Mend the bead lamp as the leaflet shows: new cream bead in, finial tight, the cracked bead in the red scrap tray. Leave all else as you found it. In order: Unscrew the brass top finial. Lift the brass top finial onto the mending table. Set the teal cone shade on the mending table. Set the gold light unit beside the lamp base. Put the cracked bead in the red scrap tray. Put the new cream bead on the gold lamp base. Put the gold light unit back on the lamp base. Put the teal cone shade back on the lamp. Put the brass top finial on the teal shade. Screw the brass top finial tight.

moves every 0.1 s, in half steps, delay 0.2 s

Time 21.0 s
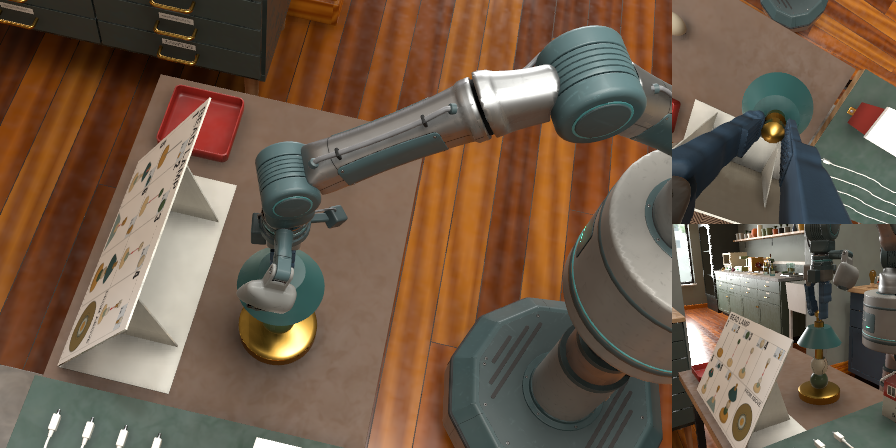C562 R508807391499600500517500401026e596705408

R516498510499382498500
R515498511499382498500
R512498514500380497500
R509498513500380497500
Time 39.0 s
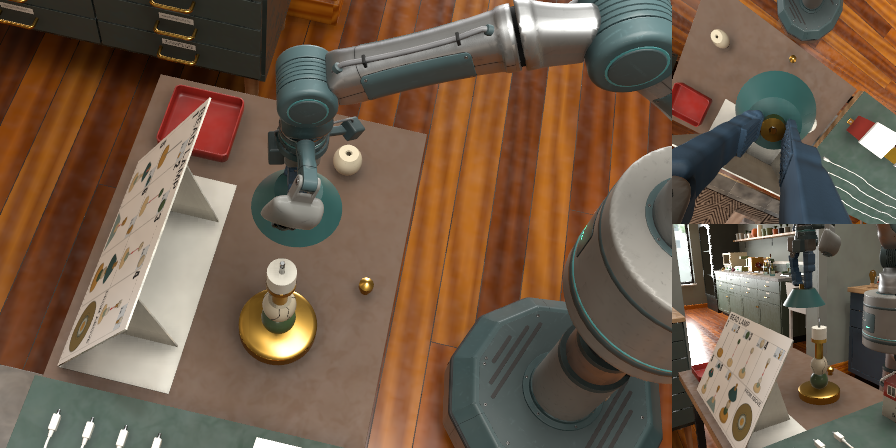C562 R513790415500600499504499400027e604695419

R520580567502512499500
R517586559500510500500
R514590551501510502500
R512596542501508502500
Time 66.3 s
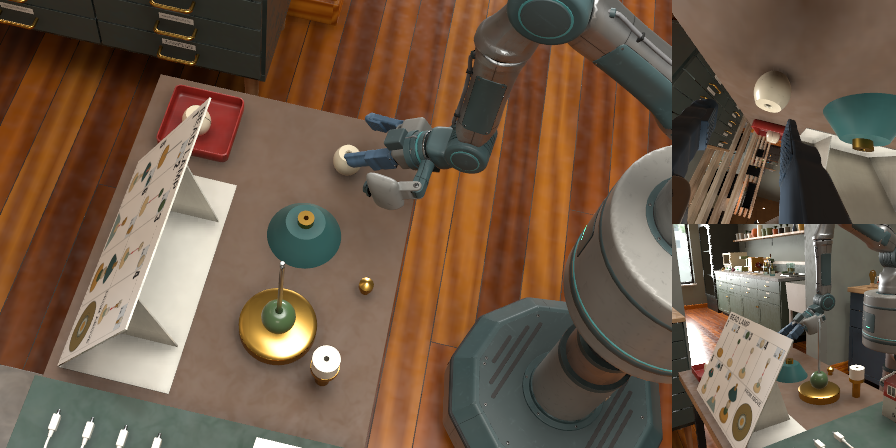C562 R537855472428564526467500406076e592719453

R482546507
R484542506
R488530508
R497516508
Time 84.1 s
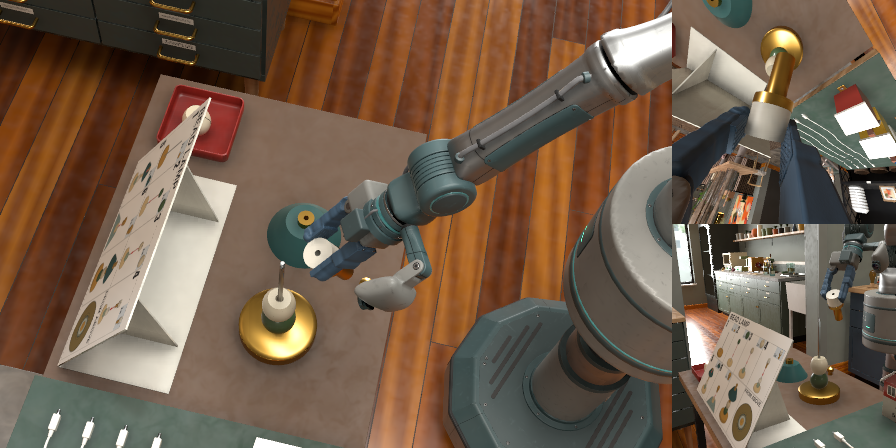C562 R518791386438577486522500403042e628677411

R465446514489504549500
R471470512492502543500
R477494507494502539500
R486508502496502527500
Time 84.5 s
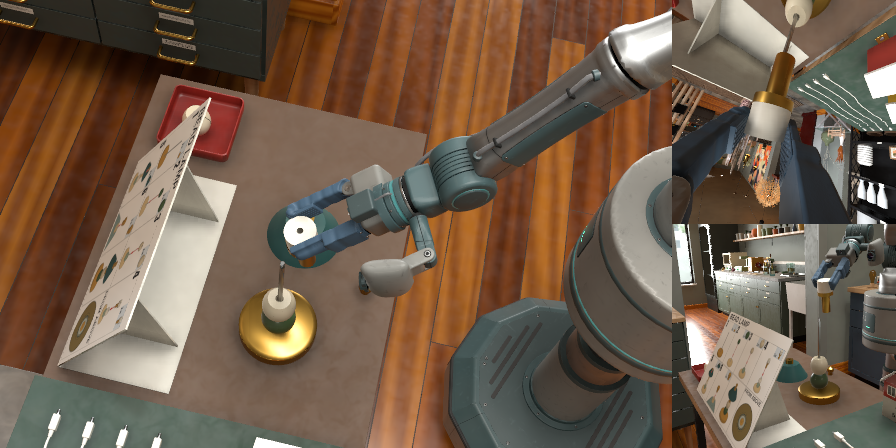C562 R510780388415550482520499402042e626678412

R494508500499500514500
R503502500500500506500
hold
hold
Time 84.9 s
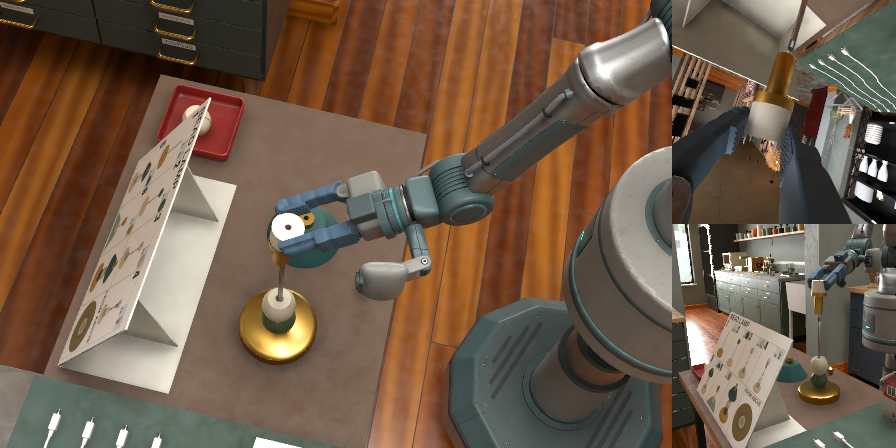C562 R507782389408535482520500402042e620682411

hold
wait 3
R504498499
R503502497
R503506497
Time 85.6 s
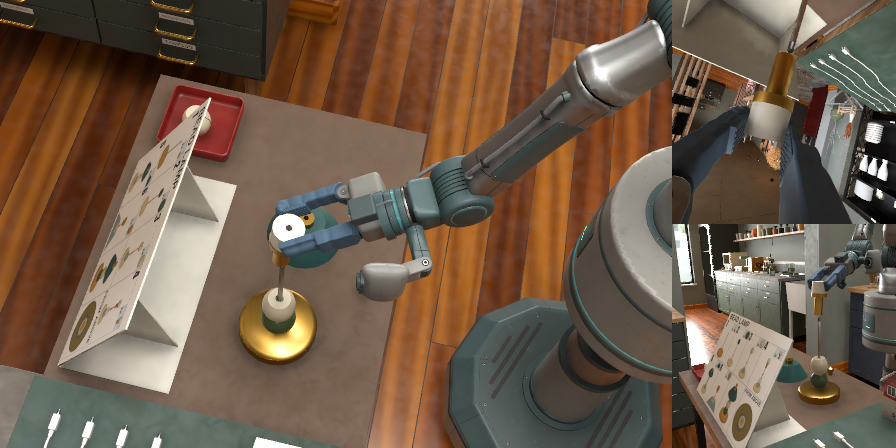C562 R507782389408535482519500402042e620682411

R504506499
R506508500
R506508500
R506508500
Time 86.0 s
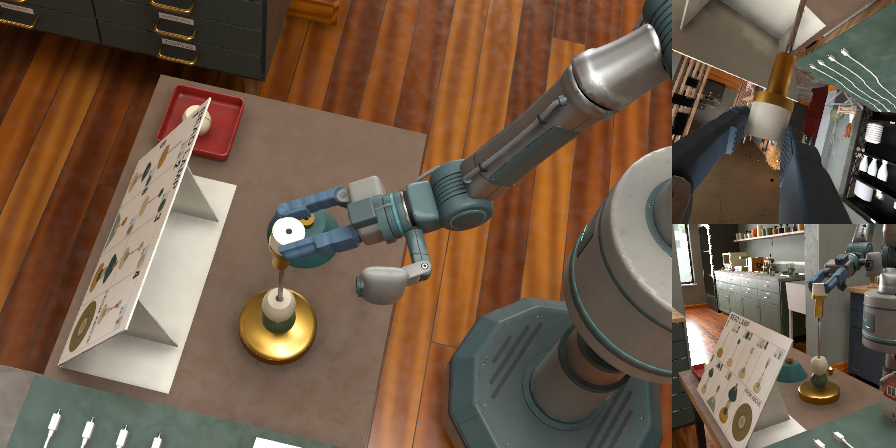C562 R507784388408535482519500402042e619683411

R506512500
R503498500500500500500
hold
hold
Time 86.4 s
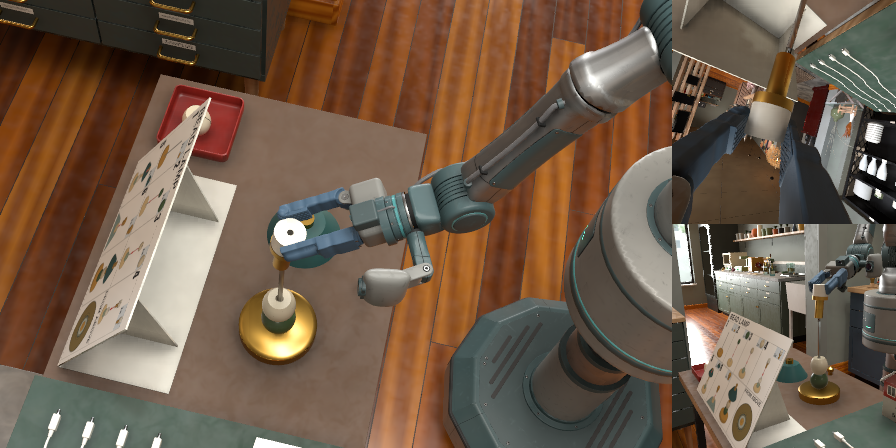C562 R508785388408534482519501402042e618683410

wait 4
R504494499
R504492499499500498500
R504492499
hold
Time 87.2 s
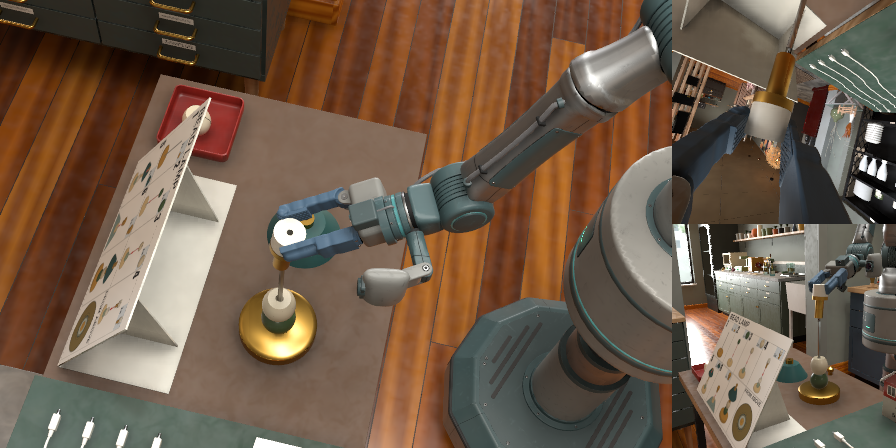C562 R508784388408535482519500402042e619683410

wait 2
R504498499
R506502500
R506506500
R504506502
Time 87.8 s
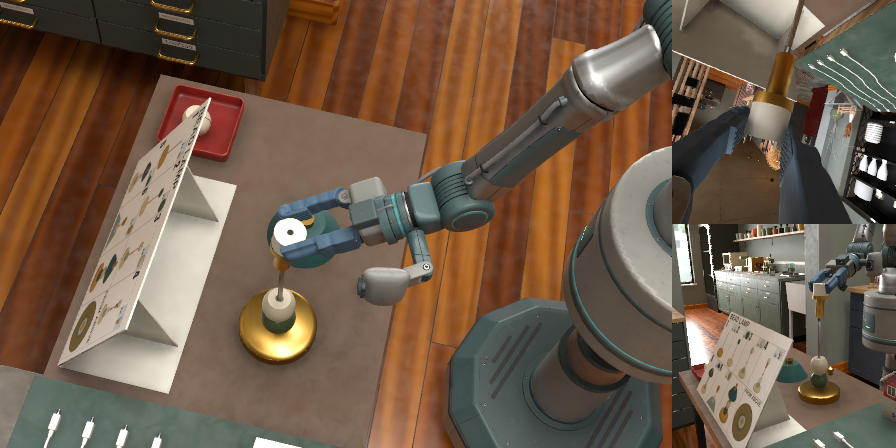C562 R508784388408535482519500402042e619683410

R504510502500500500500
R504514502
R500496500500500500500
hold
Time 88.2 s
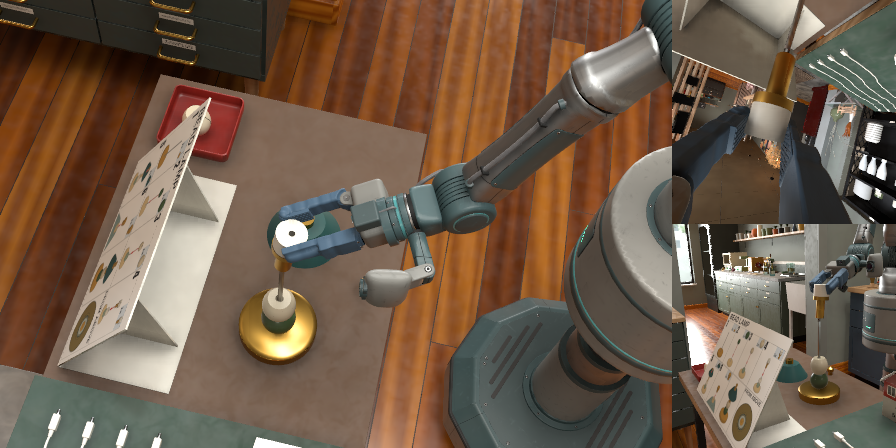C562 R508786388408534482519501402042e617684410

hold
hold
hold
hold
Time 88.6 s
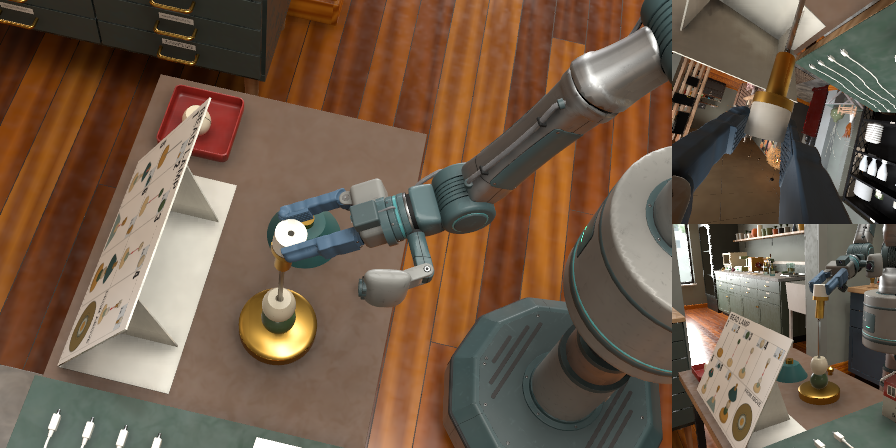C562 R508785388408534482519500402042e618683410

R501492504
R500488506
R501490504499500498500
hold
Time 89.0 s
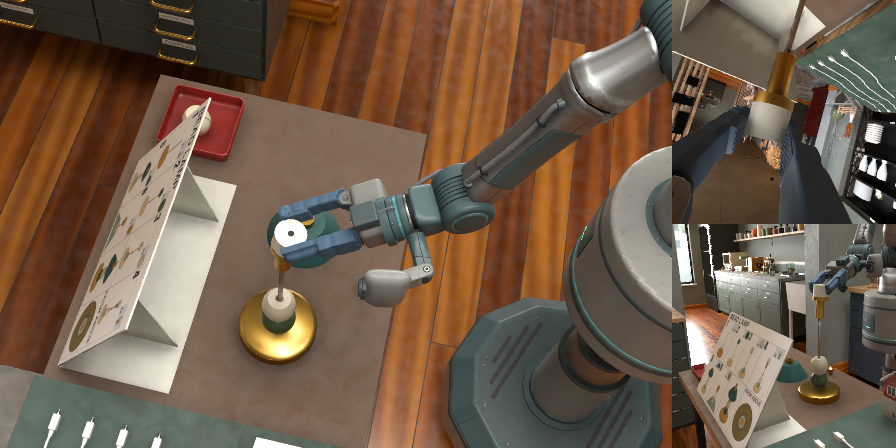C562 R508784388408534482519500402042e619683411

hold
hold
R504498502
R504502502
R504506502
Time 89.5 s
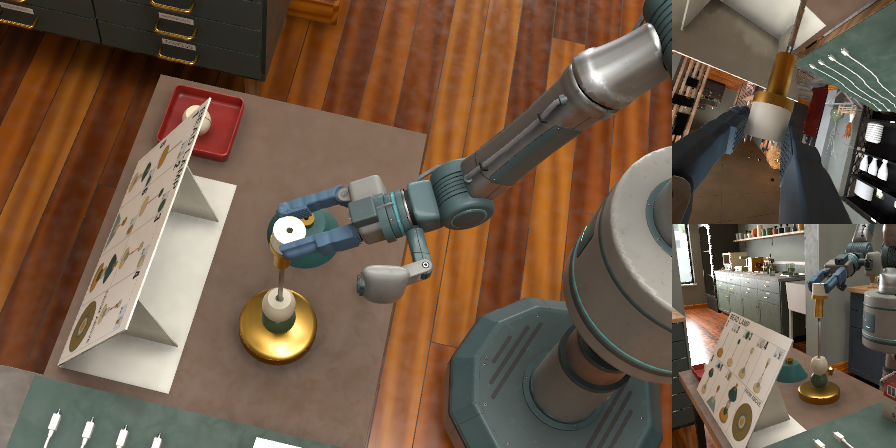C562 R507784389408535482519500402042e619683411

R504506499
R506508500
R504510502
R504506502
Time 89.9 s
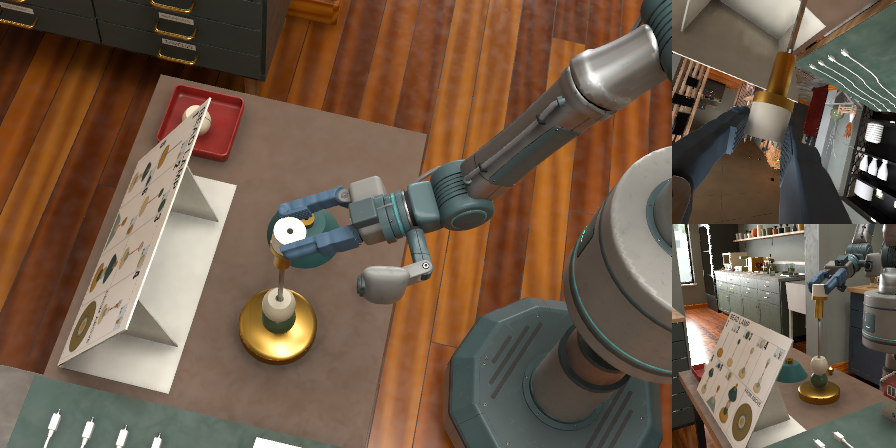C562 R508785389408535482519500402042e618684411

R506504500
R506506500
R506506500
R504504502
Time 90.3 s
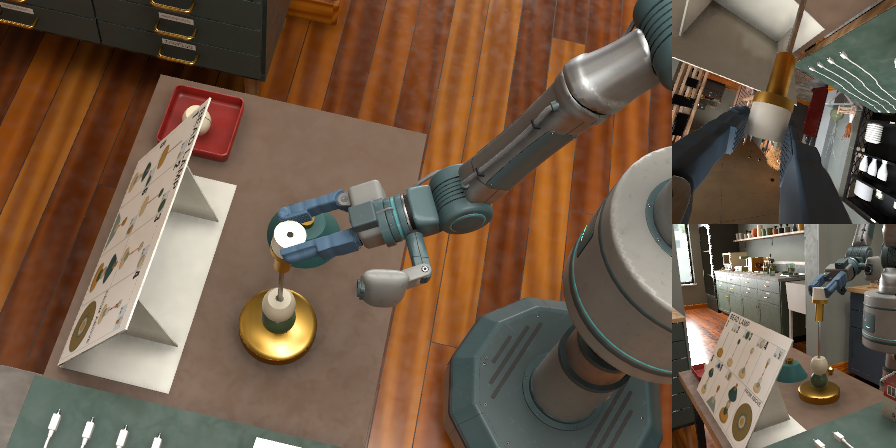C562 R508788389408535482519499402042e616685410

hold
hold
hold
R497520500502500493500
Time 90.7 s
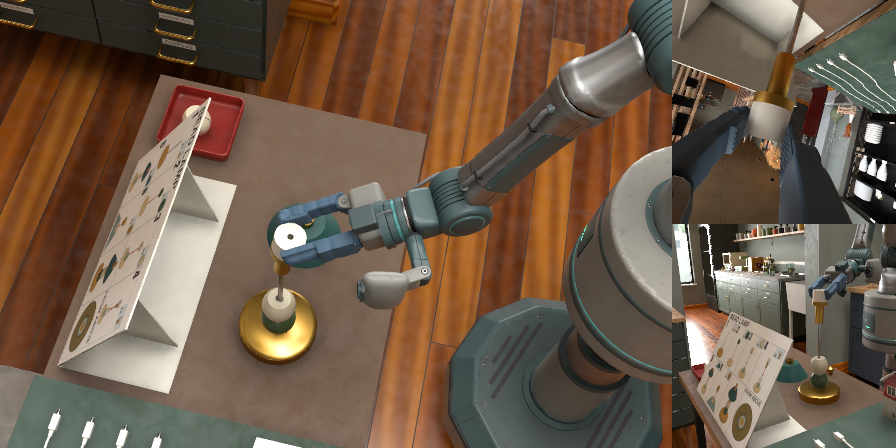C562 R508789389408535481520499402042e616685410

R492542499504500486500
R494562500
R500566500
R503572500
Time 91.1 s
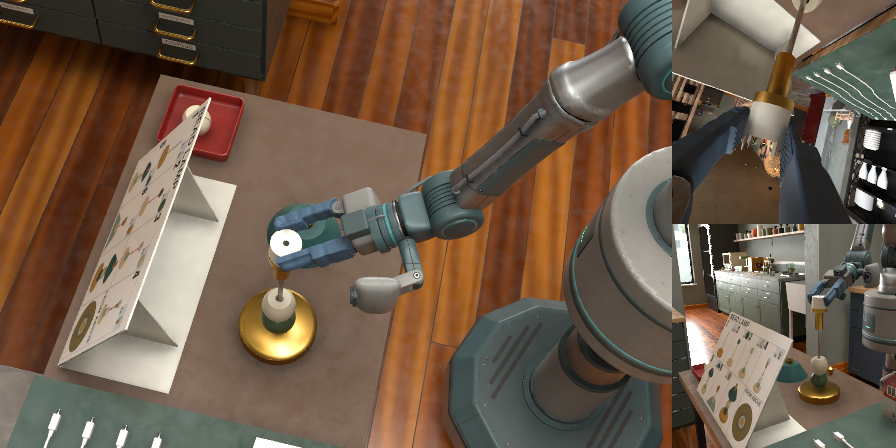C562 R506797388411541482519500402042e611689409

R503570500500500500500
R504560502
R504548502
R504530502
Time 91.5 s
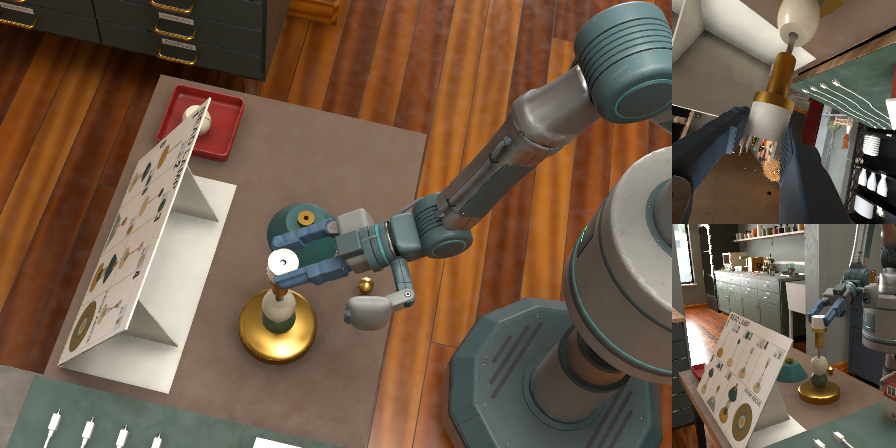C562 R506812388411541482520500402042e601699408

R504516502
hold
R504500502500500500520
hold
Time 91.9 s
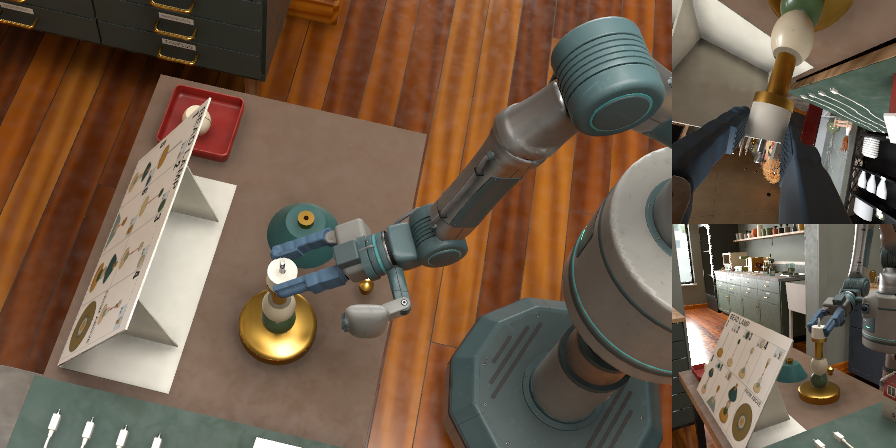C562 R506817388411541482520499402042e598702407

hold
hold
hold
hold
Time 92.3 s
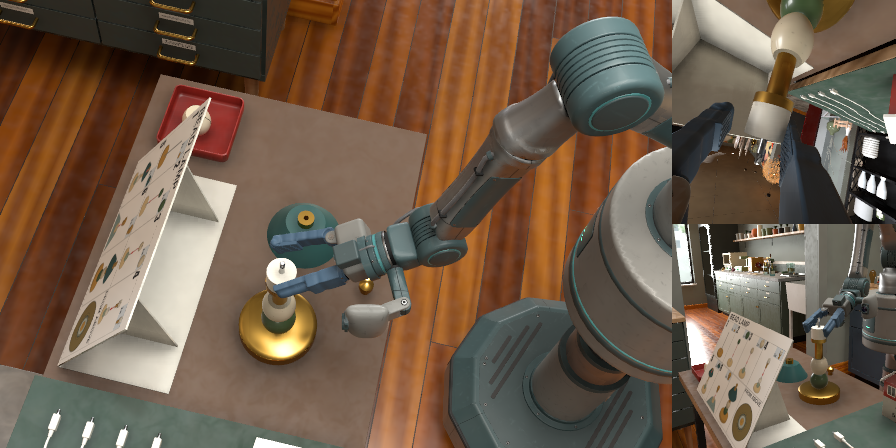C562 R506817389411541482520499402062e598702407

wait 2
R512490498
R523480496
R540464500
R552454508
R554456520502500496500
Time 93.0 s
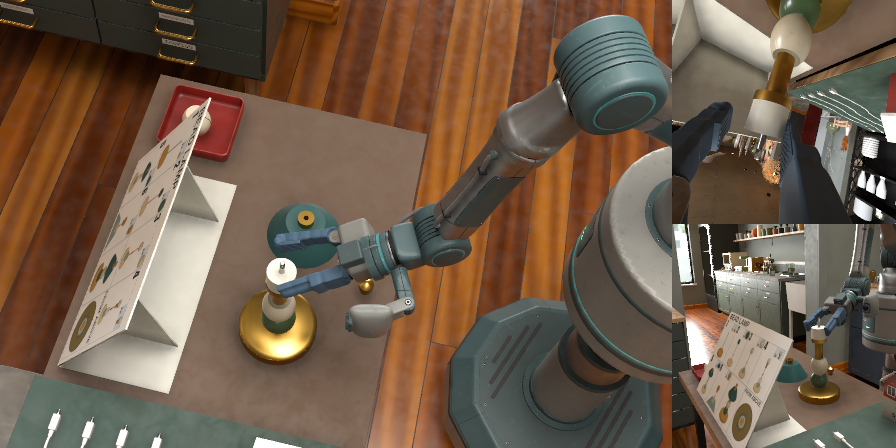C562 R509815388411541482520499402062e602699407

R547468528502502487500
R529492541503506476500
R513516549504510468486
R504530554506510464500
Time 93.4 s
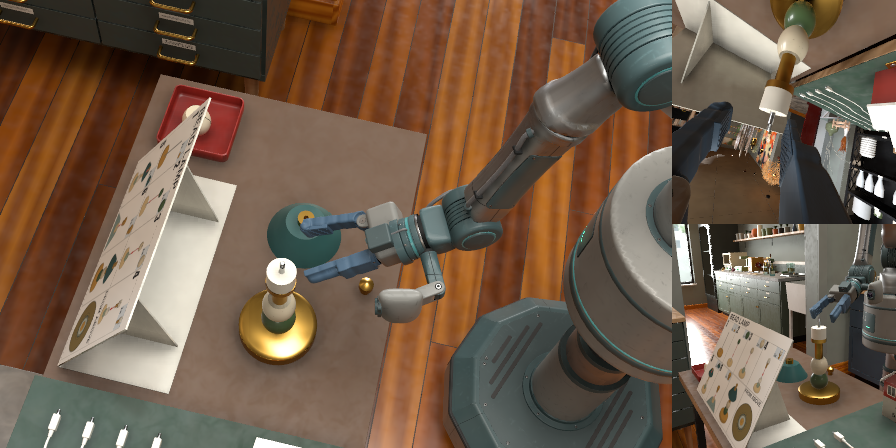C562 R519808393413547483519500402062e611689411

R503534553504510462500
R501532554504510462500
R501532554504510462500
R503534553502510462500
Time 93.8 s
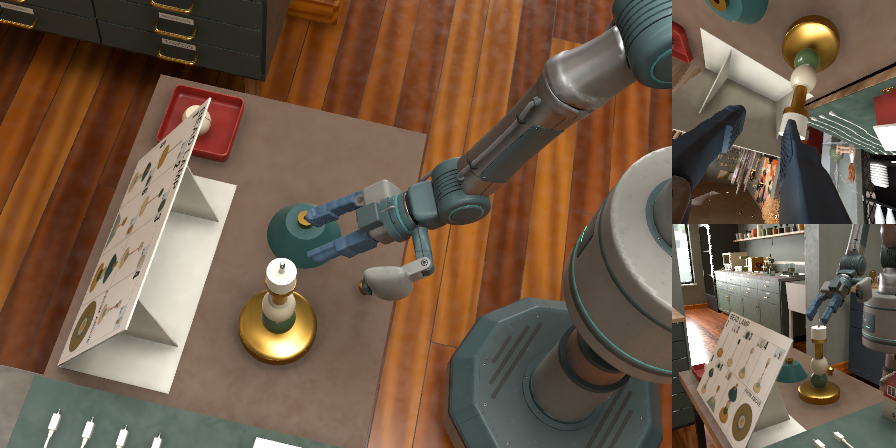C562 R519815404427568491511499401048e612688416

R503534553502510462500
R503532553502510462500
R503532553500510463500
R503532553500510463500
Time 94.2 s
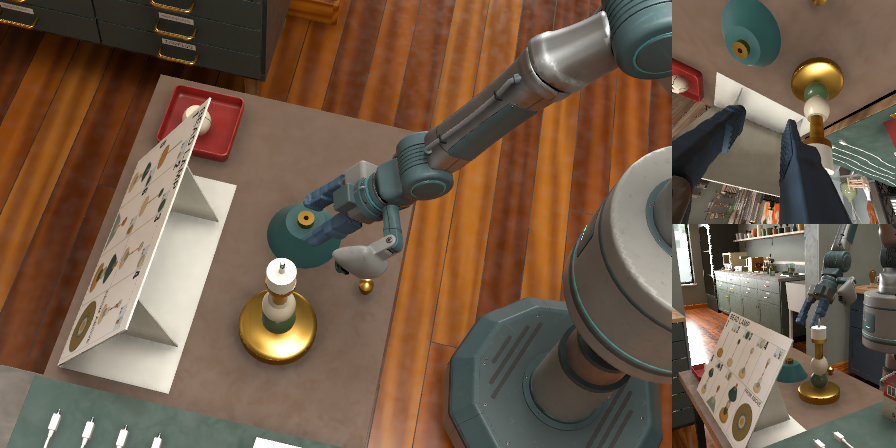C562 R519823415448586498504500400048e608691420

R501532554500510463500
R503530553499510462500
R504534551497510463500
R503544547497508466500
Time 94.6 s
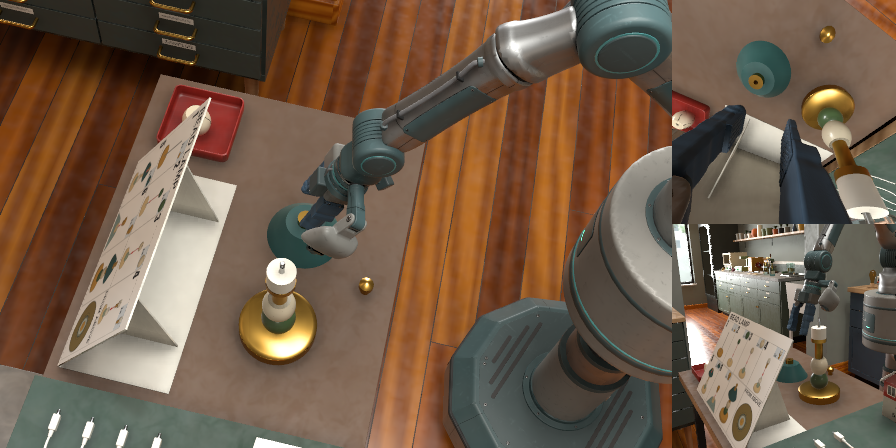C562 R518830427474596501497500400048e599700425

R502556543497508469500
R503556529499506480500
R503548513501502492500
R504532502
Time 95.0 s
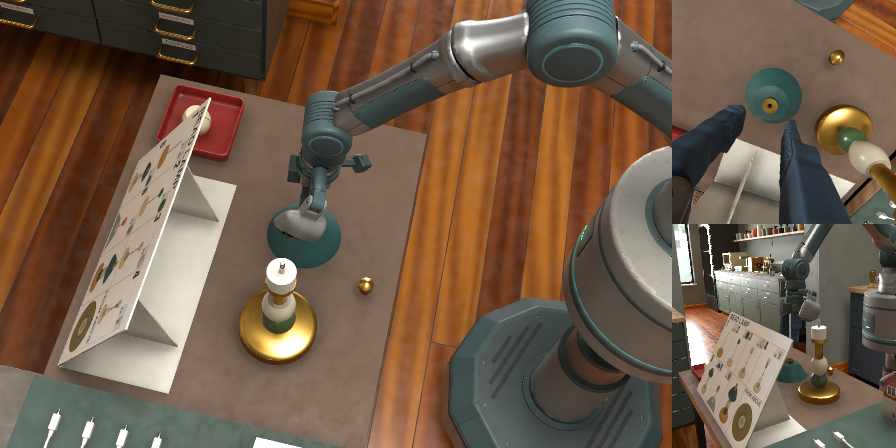C562 R518841437498600500490500400048e590714430

R503516500500500500500
R503506500
hold
hold
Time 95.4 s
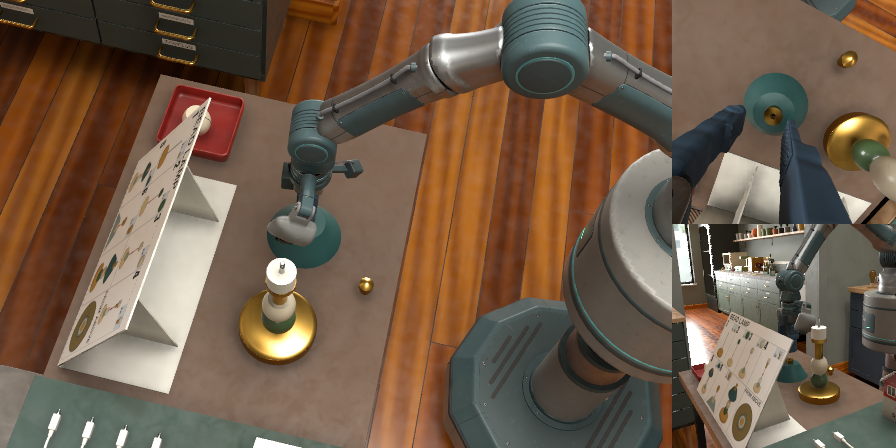C562 R518847437501600500490500401048e587718431

hold
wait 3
R503514500
R503534500
R503546500
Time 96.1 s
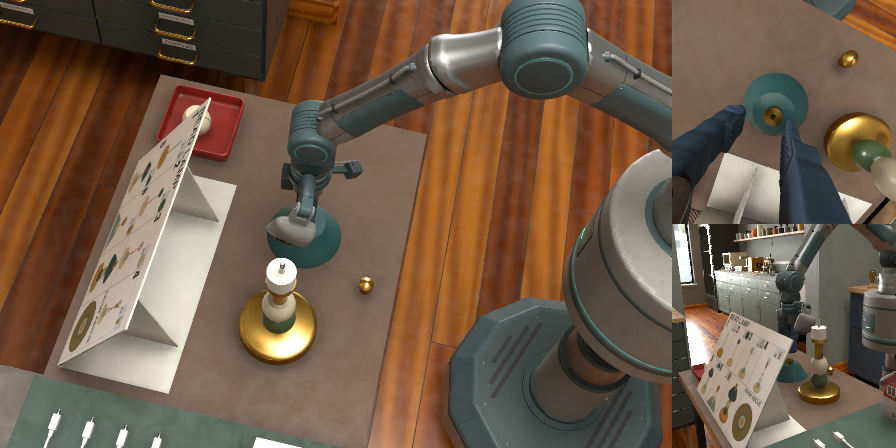C562 R518848437500600500490500401048e587718431

R501544502
R504532505
R504518507
R504506505
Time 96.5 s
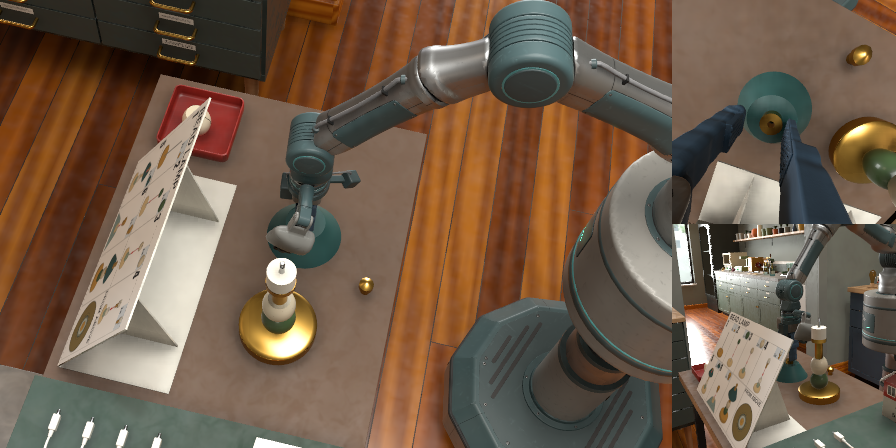C562 R518857437501600500490500401048e584725431

hold
hold
R503498500500500500474
hold
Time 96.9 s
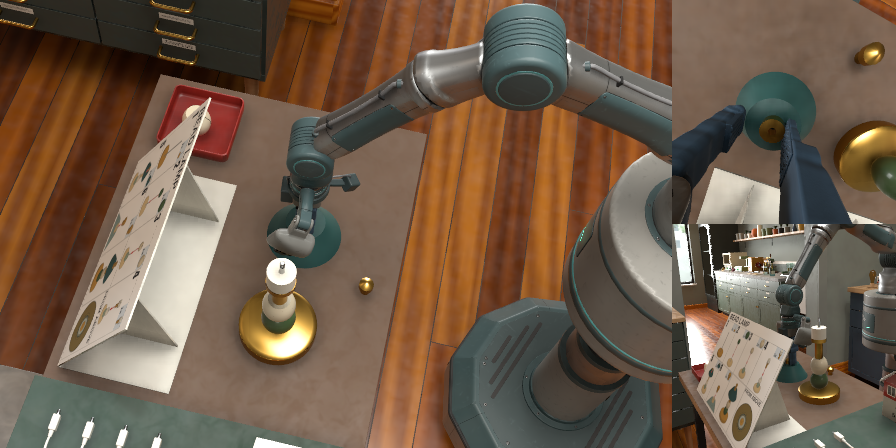C562 R518859438500600500490500401048e584726432

hold
R501496502
hold
hold
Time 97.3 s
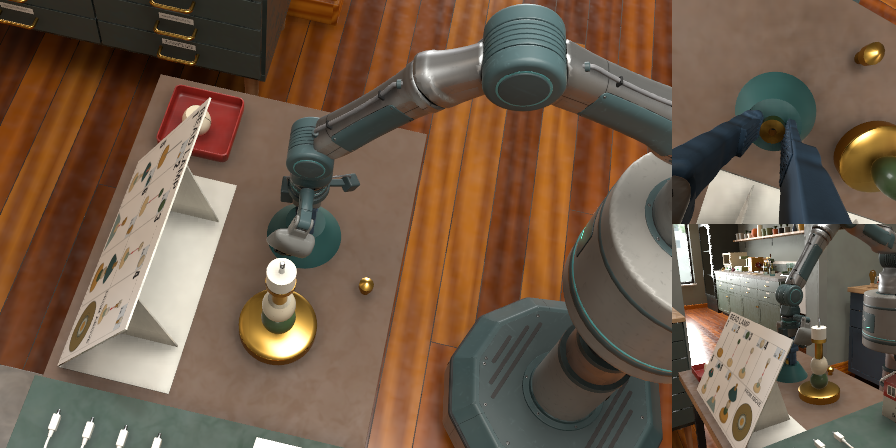C562 R518859438501600500490500401027e583726432

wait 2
R503472500
R503442500
R502410499
R503394500
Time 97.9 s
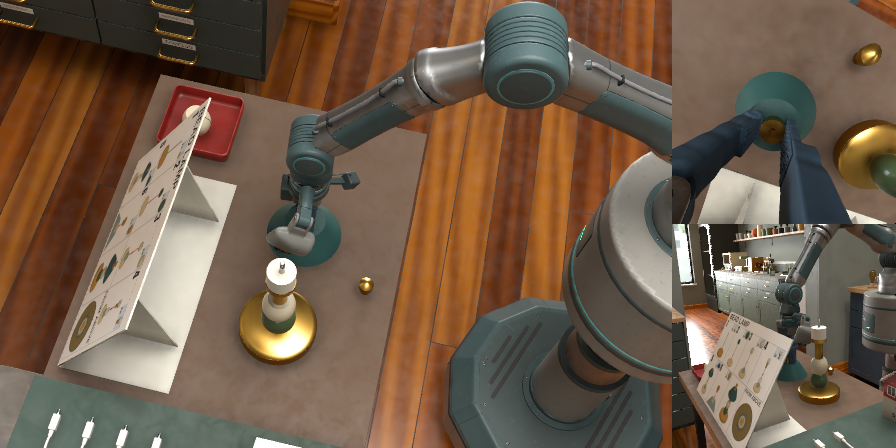C562 R518852438500600500490500401027e585722432

R503384500500500500500
R502384499
R500386494500498500500
R498388488
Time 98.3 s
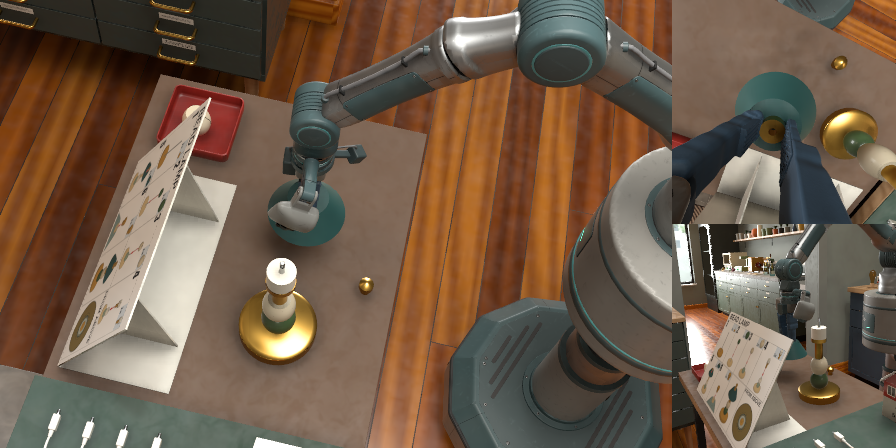C562 R518831438500600500490500401027e593708431

R497388479500496500500
R494390468500494500500
R491396455498492501500
R489400447500490503500
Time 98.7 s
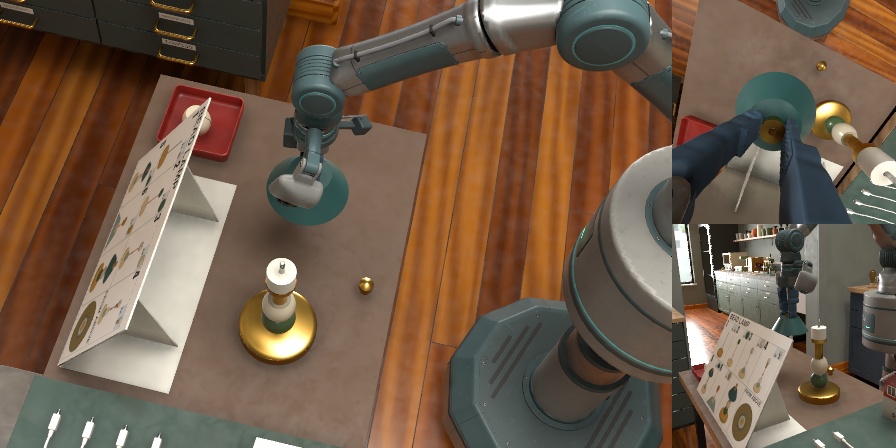C562 R517808434499600500493500400027e601698428

R488406437500488503500
R487412429500486503500
R486420422500486503500
R484426419500486503500
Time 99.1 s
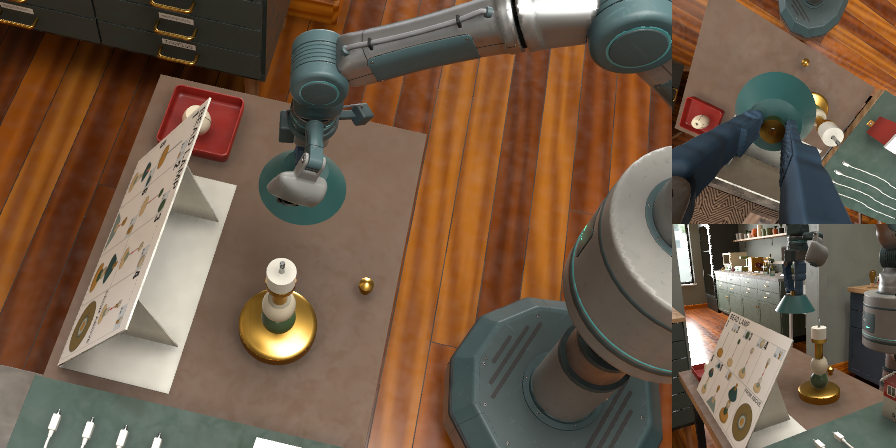C562 R514789421497600500501500400027e606692421

R483434415500486503500
R482448411498484504500
R484488416498486504500
R488530431498488504500
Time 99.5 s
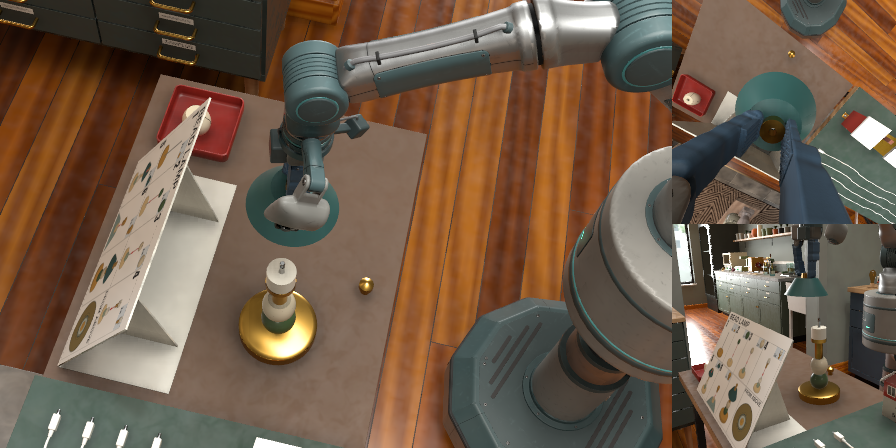C562 R511775402495600500512501401027e607692414

R492570457
R497588479498496501500
R502584493
R504568499
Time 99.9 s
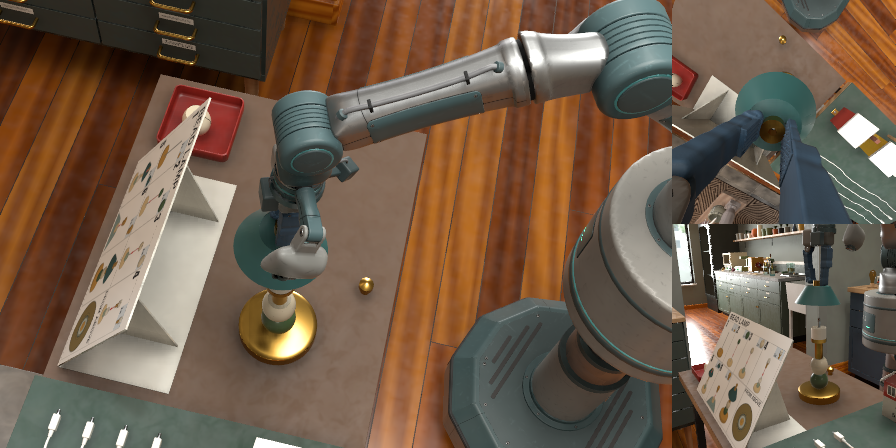C562 R508788391494600499518500402027e603697409

R506552500
R504542502
R504530502
R504518502
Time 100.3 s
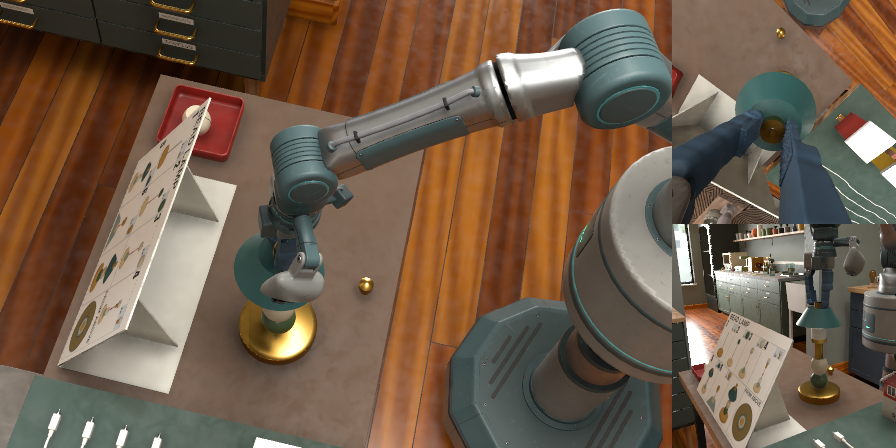C562 R508801391494600499518500402027e600701408

hold
hold
hold
hold
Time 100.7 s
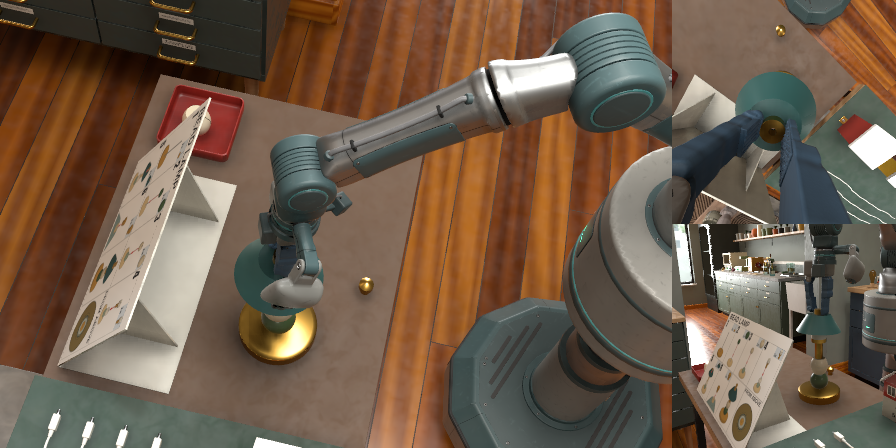C562 R508803391494600499518500402027e599701408

hold
R503500500
R503504500
R504508502
R504508502
R504506502
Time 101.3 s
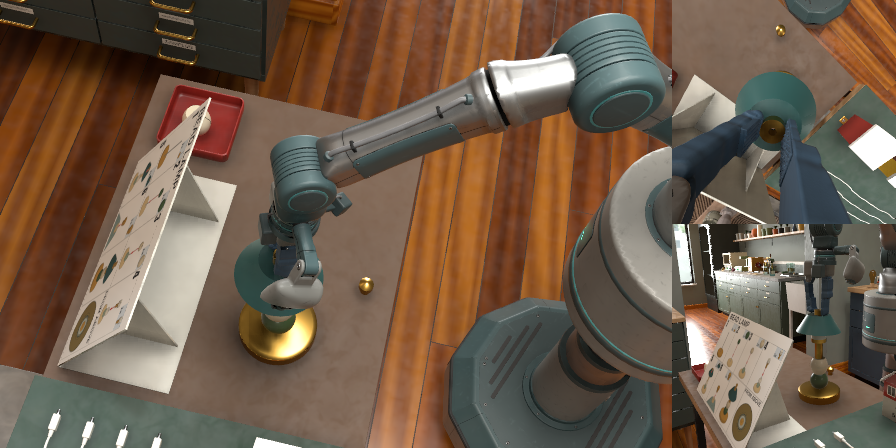C562 R508805391494600499518500402027e599702408

R503504500
R503506500
R504506499
R506506500
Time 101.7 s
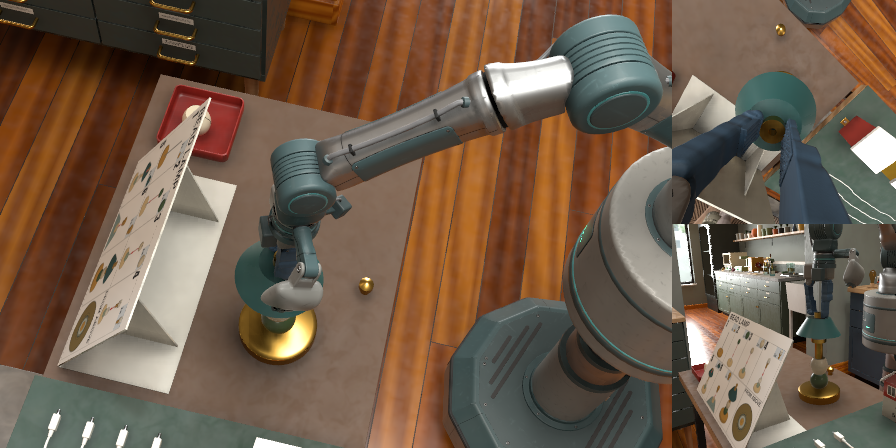C562 R509807391494600499518500402027e598703408

R504506502
R504506502
R503506500
hold
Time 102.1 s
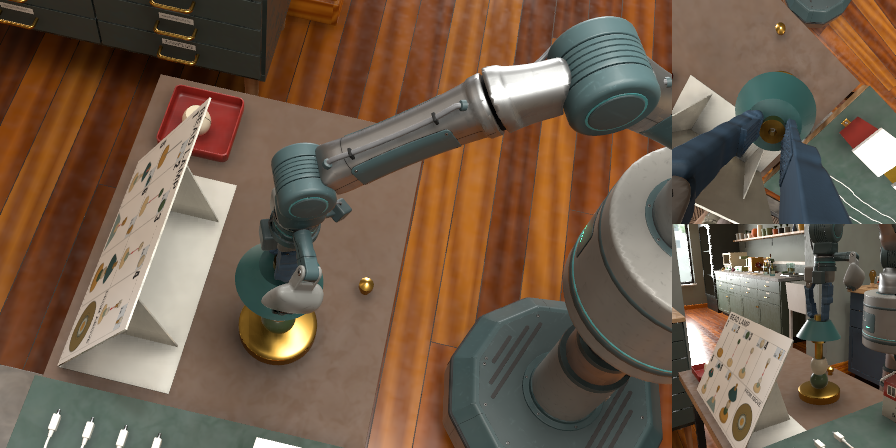C562 R509809391494600499518500402027e598703408

R506500500
R506496500
hold
R506498500
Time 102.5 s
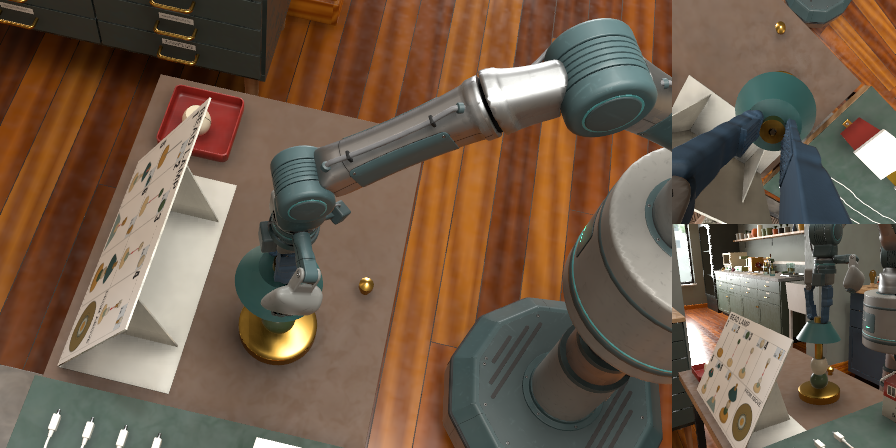C562 R509810391493600499518500402027e597703408

R503504500500500494500
R503512500502500490500
R503516500502500490500
R503508500500500494500
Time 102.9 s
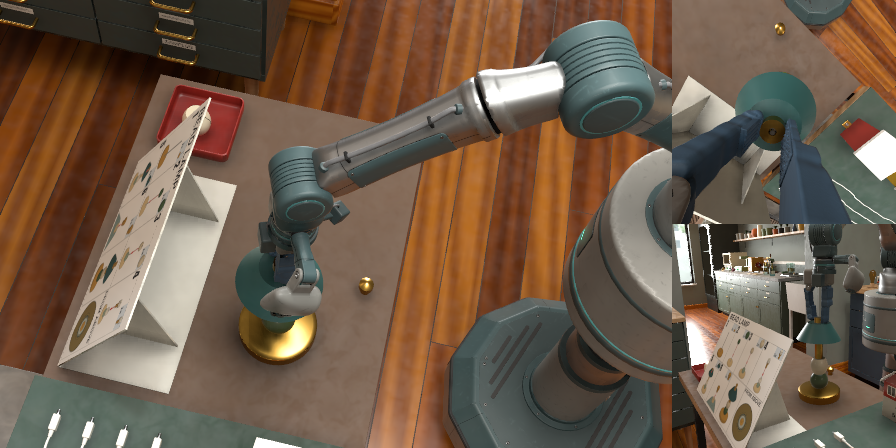C562 R509811391497600500518500402027e595706407

R503500500
R503498500500500500521
hold
hold
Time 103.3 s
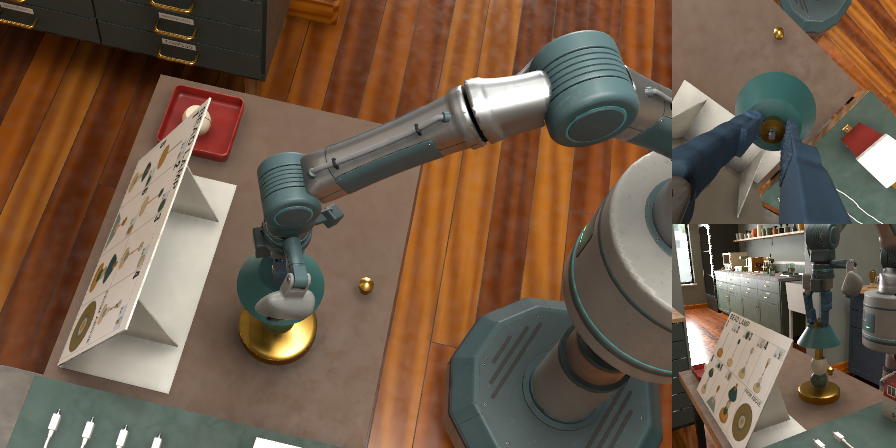C562 R508813391500600500518500402035e594708407

hold
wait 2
R504484499
R505468496
R506446498
